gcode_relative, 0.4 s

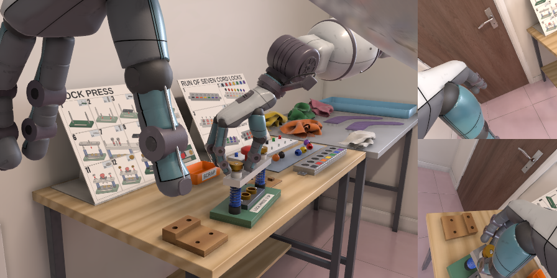R 707 -99 135, 1 -1 -100, 81 59 0, 28, tips 22 34 153, 34 83 155, 9 82 154. L 598 428 306, 0 0 -100, -100 0 0, 119, tips 22 14 152, 30 -130 154, 6 -130 154. Base. Camera 396 625 387, 45 -86 -24, -88 -47 2

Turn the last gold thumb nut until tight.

T1 G91 G1 X0.1 Y-0.6 Z1.2 A0.0 B0.2 C28.4 S29.3
T1 M100 (index) 0.1 1.4 0.1
T1 M100 (middle) 0.0 1.1 0.8
